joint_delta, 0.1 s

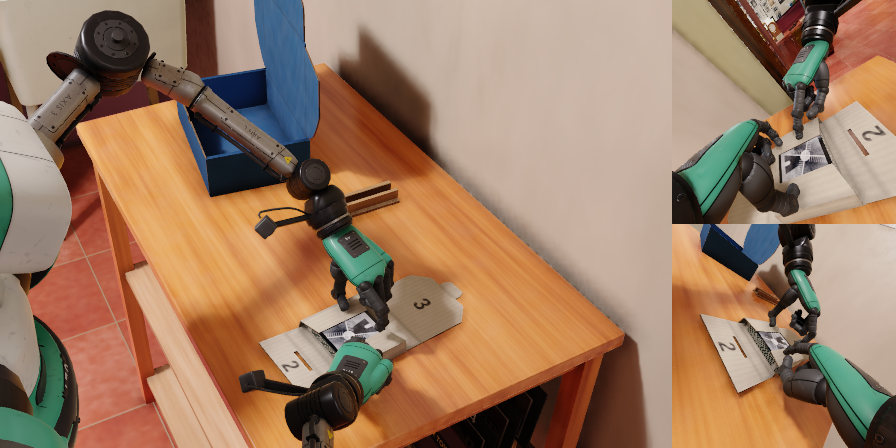R joints 74 38 -88 110 36 -34 39, 490 62 6, 22 27 -94, 58 74 34, 0, tips 32 78 95, 29 112 120, 5 40 64, -10 38 59, -22 37 54. L joints -49 134 30 98 -7 26 98, 533 170 34, 7 -15 -99, -43 88 -17, 40, tips 15 -9 116, 15 -85 118, 6 -44 74, -10 -40 66, -22 -39 60. Torso joints 234. Camera 238 -678 924, 23 75 -62, 96 -28 0

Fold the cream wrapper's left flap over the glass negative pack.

R503501496495509503493500t501501500i500497501m500500500r500500500l500500500 L488497506495502500493501t500501501m500500501r500500501l500500500
